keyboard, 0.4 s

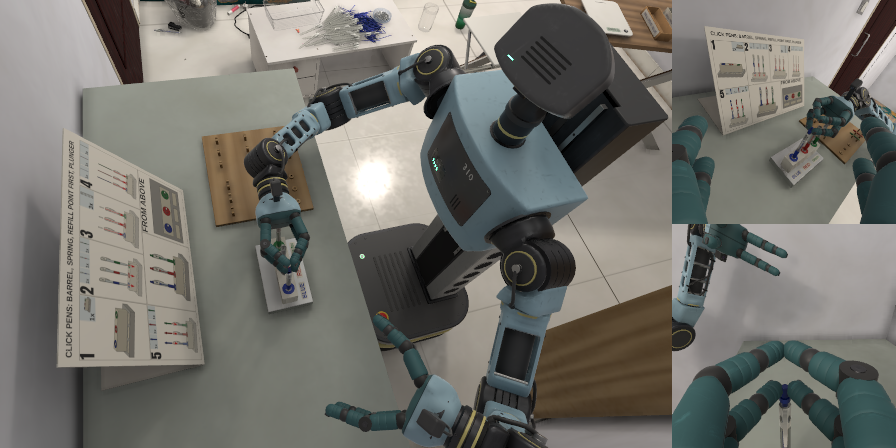R -2 676 263, 26 6 -96, -96 0 -26, 0, tips 18 -6 131, 19 7 131, -19 10 132, -19 -9 132. L 107 569 72, -79 30 54, 45 -32 83, 112, tips 19 66 131, 19 -66 131, -19 -66 131, -19 66 131. Base. Camera 875, 11 88 45, 99 -12 0

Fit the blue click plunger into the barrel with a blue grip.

R> f1
